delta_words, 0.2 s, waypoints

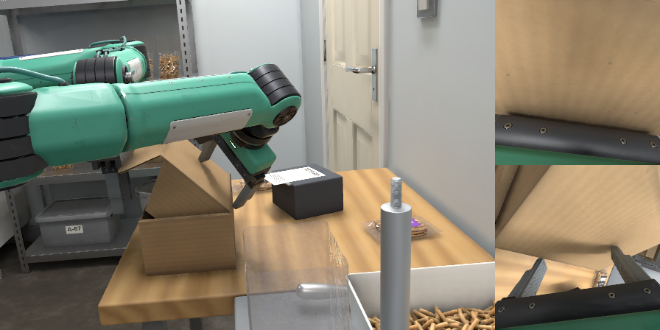R -62 242 807, -42 73 53, -53 -68 51, 97. L -238 264 787, 2 100 0, 5 0 -100, 51. Base. Camera 1146, -2 26 96, 100 7 0

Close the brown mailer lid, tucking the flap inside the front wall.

R left 2 down 4 away 2 tipleft 1 L right 17 down 22 away 1 tipleft 5 B500500500
